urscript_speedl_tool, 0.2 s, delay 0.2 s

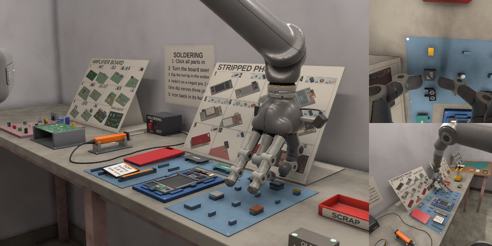R 204 279 829, -1 100 0, -74 -1 -68, 26, tips 0 -26 158, 30 124 157, 0 23 160, -30 122 159. Base. Camera 308, 0 19 98, 100 0 0

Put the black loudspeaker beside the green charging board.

speedl(in_tool([-0.001, -0.004, 0.036, 0.00, 0.00, 0.00]), a=5)
rq_move(214)
set_thumb([0.000, 0.000, 0.000])
set_index([0.000, -0.005, 0.008])
set_middle([0.000, -0.009, -0.005])
set_ring([0.000, -0.010, 0.006])
set_base([0.000, 0.000, 0.00])
